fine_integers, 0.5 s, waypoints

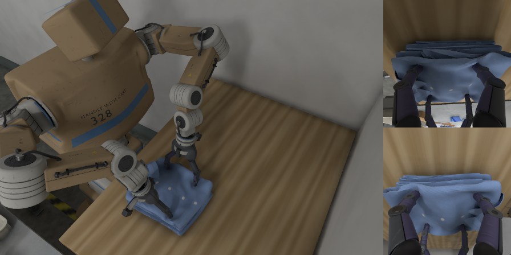R 379 -141 867, 1 19 -98, -100 -2 -1, 111, tips 0 -64 146, 0 63 147. L 377 0 867, 1 -25 -97, 100 3 1, 103, tips 0 61 147, 0 -59 148. Base. Camera 768 -428 1744, -42 53 -74, 80 60 -2
37926,-14089,86666,-21425,20873,1978,11113,0,-6446,14636,0,6327,14690,37698,11,86703,20578,21117,-2506,10257,0,6066,14673,0,-5851,14817,0,0,0

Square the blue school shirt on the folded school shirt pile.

37766,-14209,87266,-21494,20943,2149,10709,0,-5956,14635,0,6366,14637,37539,-110,87303,20603,21157,-2555,9676,0,5689,14706,0,-5704,14772,-1,-3,0
